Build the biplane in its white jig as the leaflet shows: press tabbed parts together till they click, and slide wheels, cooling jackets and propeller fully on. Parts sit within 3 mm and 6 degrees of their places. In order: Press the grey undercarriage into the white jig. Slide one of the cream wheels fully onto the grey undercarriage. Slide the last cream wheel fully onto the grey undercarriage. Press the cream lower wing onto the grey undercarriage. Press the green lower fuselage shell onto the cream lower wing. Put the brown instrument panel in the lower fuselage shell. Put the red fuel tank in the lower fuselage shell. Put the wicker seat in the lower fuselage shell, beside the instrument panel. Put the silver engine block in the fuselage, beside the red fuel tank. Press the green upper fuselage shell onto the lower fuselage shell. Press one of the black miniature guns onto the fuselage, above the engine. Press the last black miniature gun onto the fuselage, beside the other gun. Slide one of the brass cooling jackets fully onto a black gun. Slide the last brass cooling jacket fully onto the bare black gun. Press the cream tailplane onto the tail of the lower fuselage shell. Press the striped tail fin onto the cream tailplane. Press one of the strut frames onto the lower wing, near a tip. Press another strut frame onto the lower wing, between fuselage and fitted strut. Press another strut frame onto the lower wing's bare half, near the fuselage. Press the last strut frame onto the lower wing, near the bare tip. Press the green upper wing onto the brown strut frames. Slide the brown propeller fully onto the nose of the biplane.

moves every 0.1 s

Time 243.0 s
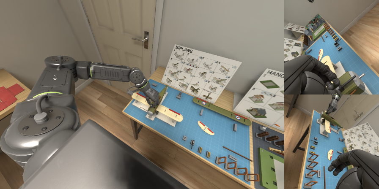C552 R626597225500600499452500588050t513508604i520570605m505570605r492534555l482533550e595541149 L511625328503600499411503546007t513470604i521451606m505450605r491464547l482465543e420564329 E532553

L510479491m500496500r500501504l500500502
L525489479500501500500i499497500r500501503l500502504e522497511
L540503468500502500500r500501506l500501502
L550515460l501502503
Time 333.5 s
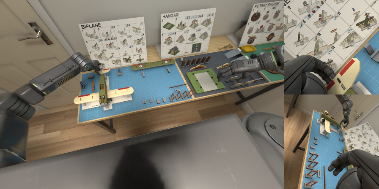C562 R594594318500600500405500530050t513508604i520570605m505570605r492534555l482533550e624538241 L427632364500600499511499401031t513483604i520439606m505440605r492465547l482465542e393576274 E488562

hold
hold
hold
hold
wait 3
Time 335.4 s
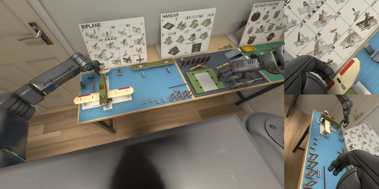C562 R594594318500600500405500530050t513508604i520570605m505570605r492534555l482533550e624538241 L427632364500600499511499401031t513483604i520439606m505440605r492465547l482465542e393576274 E488562

hold
hold
hold
hold
hold
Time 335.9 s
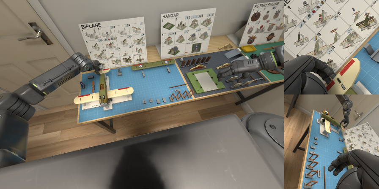C562 R594594318500600500405500530050t513508604i520570605m505570605r492534555l482533550e624538241 L427632364500600499511499401031t513483604i520439606m505440605r492465547l482465542e393576274 E488562

hold
hold
hold
hold
hold
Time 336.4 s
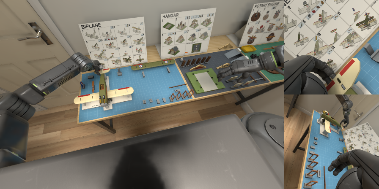C562 R594594318500600500405500530050t513508604i520570605m505570605r492534555l482533550e624538241 L427632364500600499511499401031t513483604i520439606m505440605r492465547l482465542e393576274 E488562

hold
hold
hold
hold
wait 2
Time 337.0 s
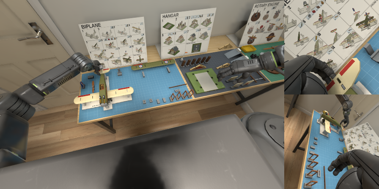C562 R594594318500600500405500530050t513508604i520570605m505570605r492534555l482533550e624538241 L427632364500600499511499401031t513483604i520439606m505440605r492465547l482465542e393576274 E488562

hold
hold
hold
hold
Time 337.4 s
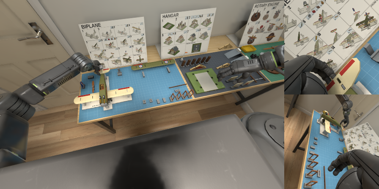C562 R594594318500600500405500530050t513508604i520570605m505570605r492534555l482533550e624538241 L427632364500600499511499401031t513483604i520439606m505440605r492465547l482465542e393576274 E488562

hold
hold
hold
hold
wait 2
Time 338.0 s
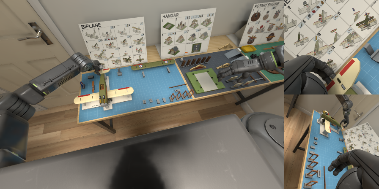C562 R594594318500600500405500530050t513508604i520570605m505570605r492534555l482533550e624538241 L427632364500600499511499401031t513483604i520439606m505440605r492465547l482465542e393576274 E488562

hold
hold
hold
hold
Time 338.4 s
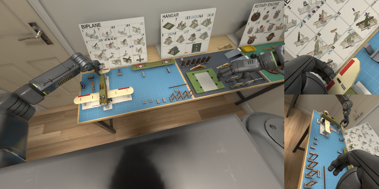C562 R594594318500600500405500530050t513508604i520570605m505570605r492534555l482533550e624538241 L427632364500600499511499401031t513483604i520439606m505440605r492465547l482465542e393576274 E488562

hold
hold
hold
hold
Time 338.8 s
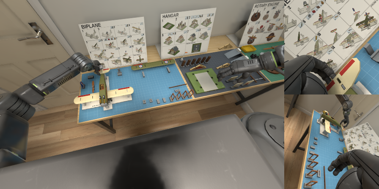C562 R594594318500600500405500530050t513508604i520570605m505570605r492534555l482533550e624538241 L427632364500600499511499401031t513483604i520439606m505440605r492465547l482465542e393576274 E488562

hold
hold
hold
hold
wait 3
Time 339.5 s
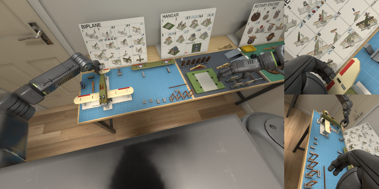C562 R594594318500600500405500530050t513508604i520570605m505570605r492534555l482533550e624538241 L427632364500600499511499401031t513483604i520439606m505440605r492465547l482465542e393576274 E488562

hold
hold
hold
hold
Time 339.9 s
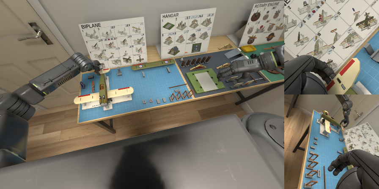C562 R594594318500600500405500530050t513508604i520570605m505570605r492534555l482533550e624538241 L427632364500600499511499401031t513483604i520439606m505440605r492465547l482465542e393576274 E488562

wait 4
Lt502488498m499506498r499499500
hold
hold
hold
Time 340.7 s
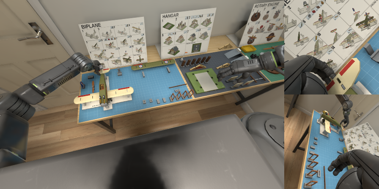C561 R594594318500600500405500530050t513508604i520570605m505570605r492534555l482533550e624538241 L427632364500600499511499401031t513482605i520439606m505440605r491464547l482465542e393576274 E488562

hold
hold
hold
hold
hold
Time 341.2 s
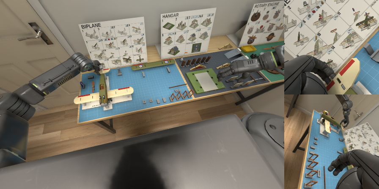C561 R594594318500600500405500530050t513508604i520570605m505570605r492534555l482533550e624538241 L427632364500600499511499401031t513482605i520439606m505440605r491464547l482465542e393576274 E488562

hold
hold
hold
hold
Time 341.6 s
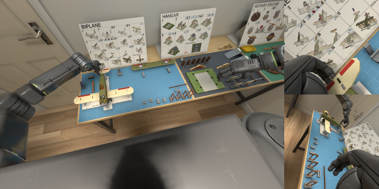C561 R594594318500600500405500530050t513508604i520570605m505570605r492534555l482533550e624538241 L427632364500600499511499401031t513482605i520439606m505440605r491464547l482465542e393576274 E488562

hold
hold
hold
hold
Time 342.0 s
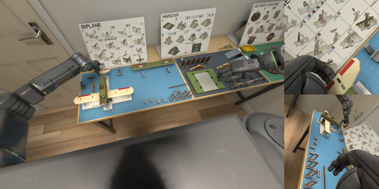C561 R594594318500600500405500530050t513508604i520570605m505570605r492534555l482533550e624538241 L427632364500600499511499401031t513482605i520439606m505440605r491464547l482465542e393576274 E488562

hold
hold
hold
hold
hold
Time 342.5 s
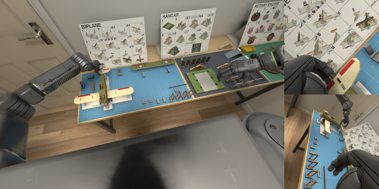C561 R594594318500600500405500530050t513508604i520570605m505570605r492534555l482533550e624538241 L427632364500600499511499401031t513482605i520439606m505440605r491464547l482465542e393576274 E488562

hold
hold
hold
hold
hold
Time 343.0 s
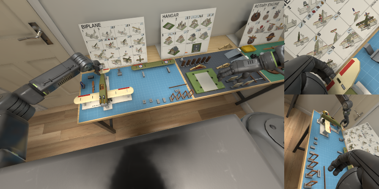C561 R594594318500600500405500530050t513508604i520570605m505570605r492534555l482533550e624538241 L427632364500600499511499401031t513482605i520439606m505440605r491464547l482465542e393576274 E488562

hold
hold
hold
hold
Lt501489497
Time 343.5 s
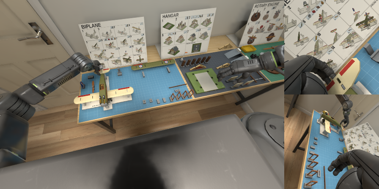C561 R594594318500600500405500530050t513508604i520570605m505570605r492534555l482533550e624538241 L427632364500600499511499401031t513482605i520439606m505440605r491464547l482465542e393576274 E488562

hold
Lt501491498i499507499m500505498
Lt500496500i500503500m500502500
L500499498t500500501i500499500m500499500
Lt500501500i500499500m500499500
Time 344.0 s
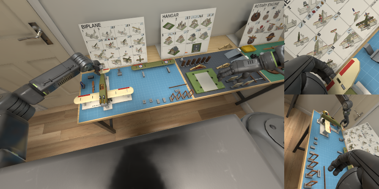C561 R594594318500600500405500530050t513508604i520570605m505570605r492534555l482533550e624538241 L427632364500600500511499401033t513483605i520437606m505439606r491464547l482465542e393576274 E488562

L499499499t501502500i500499500m500498500
L499495499t501503500i500498500m500498500
L499491499t500505500i500496500m500495500r500500501l500500501
L499484499t500506500i500495500m500494500r500501504l500501503
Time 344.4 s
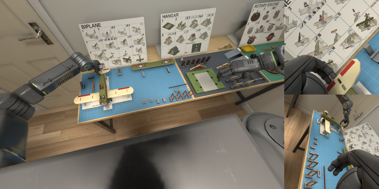C561 R594594318500600500405500530050t513508604i520570605m505570605r492534555l482533550e624538242 L427631364500600500511499401039t513486605i520434606m505436606r491464547l482465543e393575275 E488562

L499477499i500496499r500501503l501502503
L499471499i500499499r500501505l500501503
L500468499r500500503
L500470499r500499503l500500501
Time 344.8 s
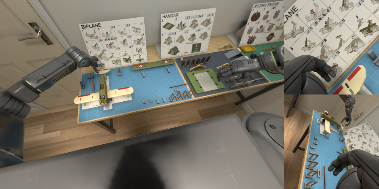C561 R594594318500600500405500530050t513508604i520570605m505570605r492534555l482533550e624538242 L426624364500600500511500401047t513490605i520431605m505431606r491465552l482467546e391572275 E488562

L500477499r500500502l501500501
L499486499t499499499l501500501
L499492499l500500501
Lr500501501l500500501
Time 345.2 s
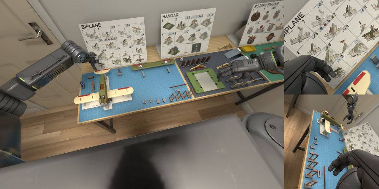C561 R594594318500600500405500530050t513508604i520570605m505570605r492534555l482533550e624538242 L427617364500600500511500401046t513490604i520432605m505431606r491465554l482467548e390570275 E488562

Ll500500501
Ll500500501
Ll500500501
B502499496
Ll501500501 B506495483
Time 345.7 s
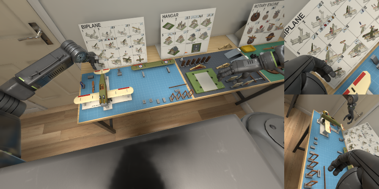C561 R594593318500600500405500530050t513508604i520570605m505570605r492534555l482533550e624538242 L427616364500600500511500401046t512490604i520432605m505431606r491466555l482467549e391570275 E488562

B513489466
B519484450
B523481441
B523481439
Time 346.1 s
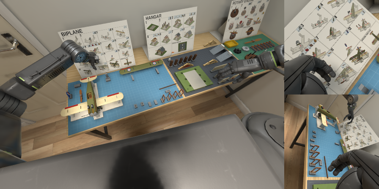C561 R594593319501600500405501530050t513508604i520570605m505570605r492534555l482533550e624538242 L427617364501600500510499401046t512490604i520432605m505431606r491466555l482467550e391570275 E488562

B520483445
B515487458
B509493476
L497499496
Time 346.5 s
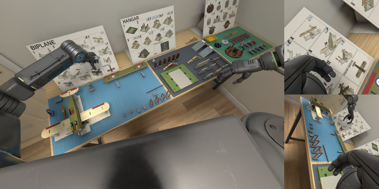C562 R593594318500600499405500530050t513508604i520570605m505570605r492534555l482533550e623538240 L426617363500600499511499401046t512490604i520432605m505431606r491466555l482467550e389570274 E488562

hold
hold
hold
hold
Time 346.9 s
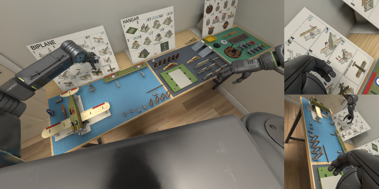C561 R594593318500600500405501530050t513508604i520570605m505570605r492534555l482533550e624538242 L427617364500600500510500401046t512490604i520432605m505431606r491466555l482467550e391570275 E488562

hold
hold
hold
L495500494500502500500t500497500i500503500m501503499
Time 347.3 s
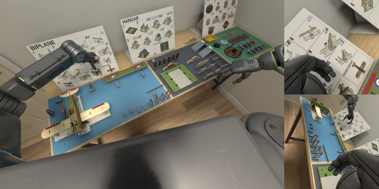C561 R594594318500600500405500530050t513508604i520570605m505570605r492534555l482533550e624538242 L426617364500600499511499401046t512490604i520432605m505431606r491466555l482467550e390570275 E488562

L490500490500505500500t500491500i500509500m501509499
L480501480500511500500t500488501i500512500m500512500
L469501470500517500500t500489500i500511500m500512500
L457501459500524500500t501496500i499502500m500502500
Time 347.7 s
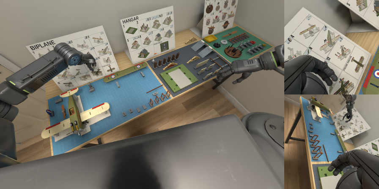C561 R594594318500600499405500530050t513508604i520570605m505570605r492534555l482533550e624538241 L421617359500600499501499400023t512479604i520443605m505443605r491466555l482467550e385569269 E488562

L448502451500528499500t502482495i499509498m500508497r500500498l500500499
L443502446500531499500t500498500i500502500m500502500r500500501l500500501
L441502444500532499500t500493498i500505499m500506499r501500500l500501500
L441502444501532499500t502483493i499511497m499511496r500499498l500500498
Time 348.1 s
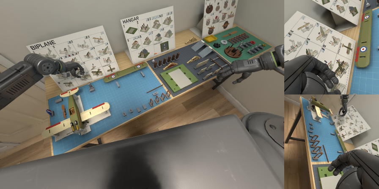C561 R594593318500600500405500530050t513508604i520570605m505570605r492534555l482533550e624538242 L405618343500600499469499405010t513471603i520448605m505448604r492466555l482467550e375565251 E488562

L441502444501532499500t500499500i500501500m500501500r500499500l501500500
L441502444501532499500t499510503i500495501m500495502r500500501l500500501
L441502445500532499500
L442504445500532500500i500496501
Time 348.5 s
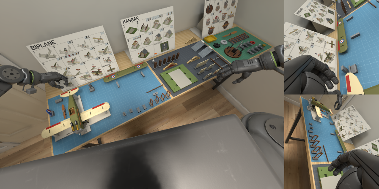C561 R594593319500600500405500530050t513508604i520570605m505570605r492534555l482533550e624538242 L388619327500600500441500419009t513470603i520449605m505449604r492466555l482467550e370561236 E488562

L444509446500530499500
L447519449500526499500
L451529453500520499500
L457535458500515500500
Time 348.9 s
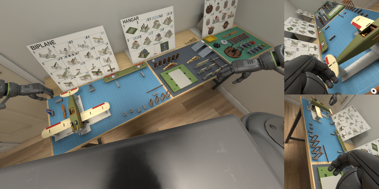C561 R594593319500600500405500530050t513508604i520570605m505570605r492534555l482533550e624538242 L369624309500600500418500443017t513475604i520446605m505447605r492466555l482467550e370561231 E488562

L464536464500511500500e502508502
L473529473500508500500
L482521481
L490511489499503501500
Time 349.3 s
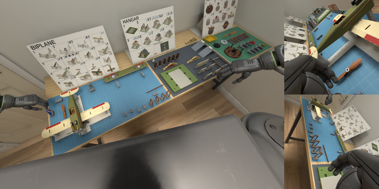C561 R594593319500600500405501530050t513508604i520570605m505570605r492534555l482533550e624538242 L360634300501600501412501452017t513475604i520446605m505447605r492466555l482467550e370563232 E488562

hold
hold
hold
hold
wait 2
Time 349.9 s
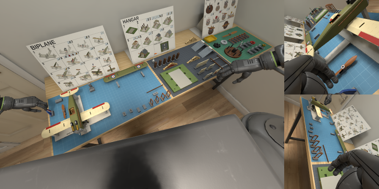C561 R594593319500600500405501530050t513508604i520570605m505570605r492534555l482533550e624538242 L358636298500600500412500453017t513475604i520446605m505447605r492466555l482467550e371564232 E488562

hold
L501500500
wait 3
L500501499501500500500
L501503498
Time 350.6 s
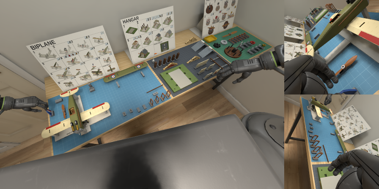C561 R594593319500600500405501530050t513508604i520570605m505570605r492534555l482533550e624538242 L358636299500600500412500453017t513475604i520446605m505447605r492466555l482467550e371564232 E488562

L501504498
L501505498
L500507498501499500500
L500510499
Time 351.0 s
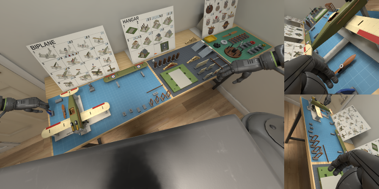C561 R594593319500600500405501530050t513508604i520570605m505570605r492534555l482533550e624538242 L358638298500600501412500453017t513475604i520446605m505447605r492466555l482467550e371564232 E488562

L500514499
L500518499
L500518499
L500516499
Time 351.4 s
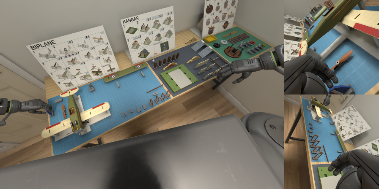C561 R594593319500600500405501530050t513508604i520570605m505570605r492534555l482533550e624538242 L358643298500600501412501453017t513475604i520446605m505447605r492466555l482467550e372567234 E488562

L501510499
hold
hold
L500500499
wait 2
Lt500496500i500505500m500505500
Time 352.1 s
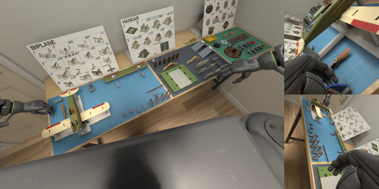C561 R594593319500600500405501530050t513508604i520570605m505570605r492534555l482533550e624538242 L358646298500600501412501453017t513475604i520446605m505447605r492466555l482467550e372569235 E488562

hold
Lt500496500i500505500m500505500
Lt500496500i500505500m500505500
Lt500496500i500505500m500505500
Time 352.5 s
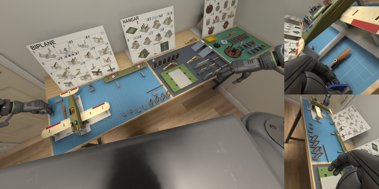C561 R594593319500600500405501530050t513508604i520570605m505570605r492534555l482533550e624538242 L358646298500600501412501453006t513471604i520452606m505453605r492466555l482467550e372569235 E488562

Lt500496500i500506500m500505500
Lt500498500m500501500
Lt500496499i500502499m500502499
Lt501491497i499503498m500504497r500500498l500500498
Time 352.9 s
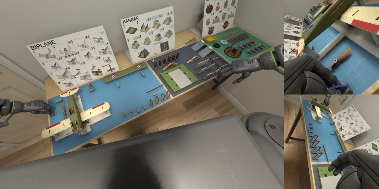C561 R594593319500600500405501530050t513508604i520570605m505570605r492534555l482533550e624538242 L358646298500600501412501453002t513470605i520456606m505455606r492466555l482467550e372569235 E488562

Lt501490496i499504497m499505497l501500498
Lt501489496i498506498m499506497r500500497
Ll501499498
L500497499r500500498
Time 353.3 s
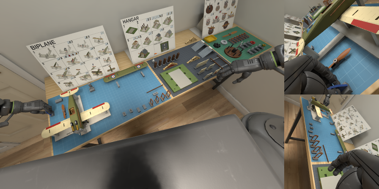C561 R594593319500600500405501530050t513508604i520570605m505570605r492534555l482533550e624538242 L358646298500600501412501453000t513468604i520455606m505455605r492466553l483467548e372569235 E488562

L500493499r500500498l500500498
L500486499
L500479499r500500498l500500498
L500475499
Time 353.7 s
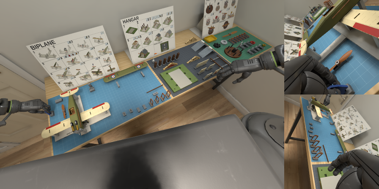C561 R594593319500600500405501530050t513508604i520570605m505570605r492534555l482533550e624538242 L358643298500600501412501453000t513468604i519456606m505456605r492466551l482467546e371567233 E488562

L501476499r499500498l500500498
L501482500
L500489499
L500495499m500505498r500499499l500499499
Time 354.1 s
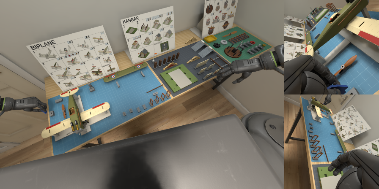C561 R594593319500600500405501530050t513508604i520570605m505570605r492534555l482533550e624538242 L358636298500600501412501453000t513468604i519456606m505456605r491466549l482467544e370564231 E488562

hold
hold
L504496502
L509492507
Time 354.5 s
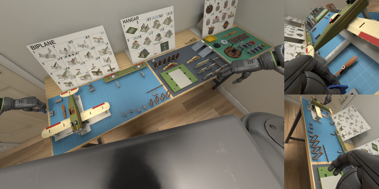C561 R594593319500600500405501530050t513508604i520570605m505570605r492534555l482533550e624538242 L358635298500600501412501453000t513468604i519456606m505456605r492465548l482466543e370563231 E488562

L518483515500501499500r500499499l500499500
L527475523
L537466531500501498500
L544461537500501498500
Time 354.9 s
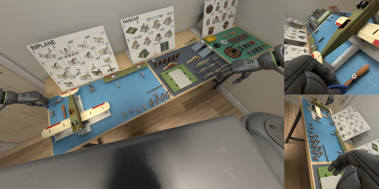C561 R594593319500600500405501530050t513508604i520570605m505570605r492534555l482533550e624538242 L366629305501600501412501453000t513468604i519456606m505456605r492465547l482465543e370562232 E488562

L548458541e501494519
L549461542500502498500
L548478541
L543498537
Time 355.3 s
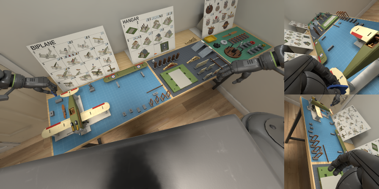C561 R594594319500600500405501530050t513508604i520570605m505570605r492534555l482533550e624538242 L381617318503600500411503455000t513468604i519456606m505456605r492464547l482465543e371562239 E488562

L531514526
L518520514
L508516505
hold
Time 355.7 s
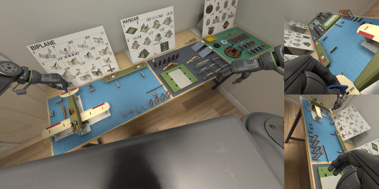C561 R594594318500600500405501530050t513508604i520570605m505570605r492534555l482533550e624538242 L389622325503600500411503455000t513468604i519456606m505456605r492464547l482465543e373565245 E488562

hold
L500500499501500500500
hold
hold
L500501499502499499500
